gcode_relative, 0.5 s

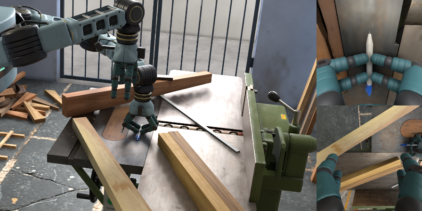R 529 -142 264, 0 0 -100, 0 100 0, 112, tips 19 -66 131, 19 66 131, -19 66 131, -19 -66 131. L 554 111 -8, 0 0 -100, 100 0 0, 1, tips 19 9 107, 19 -9 107, -19 -8 107, -19 9 107. Camera 744 -1552 818, -7 92 -39, 99 11 8

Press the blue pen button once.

T1 G91 G1 X0.0 Y0.0 Z0.0 A0.0 B0.0 C0.0 S66.6
T1 M100 (thumb) 0.0 44.2 9.0
T1 M100 (index) 0.0 -23.0 8.0
T1 M100 (middle) 0.0 -23.0 8.0
T1 M100 (ring) 0.0 23.0 8.0
T2 G91 G1 X0.0 Y0.0 Z0.0 A0.0 B0.0 C0.0 S0.0
T2 M100 (thumb) 0.0 -0.4 0.2
T2 M100 (index) 0.0 1.6 -0.5
T2 M100 (middle) 0.0 1.1 0.3
T2 M100 (ring) 0.0 -0.9 0.3
